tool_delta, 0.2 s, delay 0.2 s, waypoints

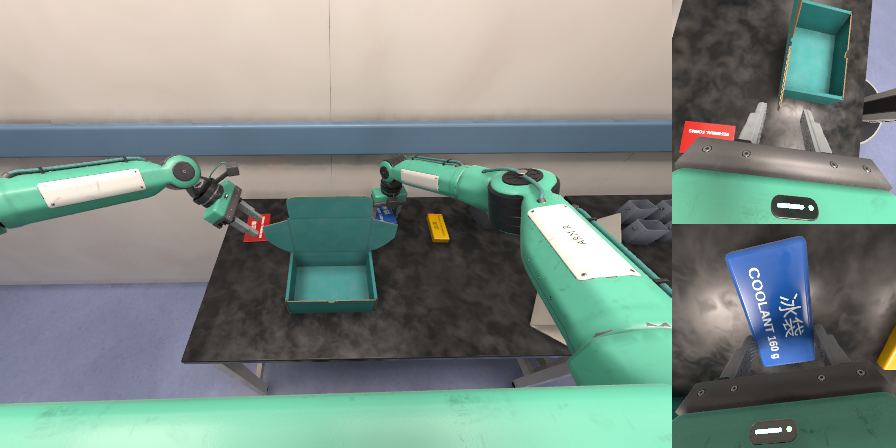R 179 674 626, 0 100 -1, 99 1 15, 75. L -216 502 435, 58 82 1, 3 -1 -100, 45. Base. Head -1 49. Camera 728, 0 75 66, 100 0 0

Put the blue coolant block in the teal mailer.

R501500489500500500490 L500500500500500500500 B500500500
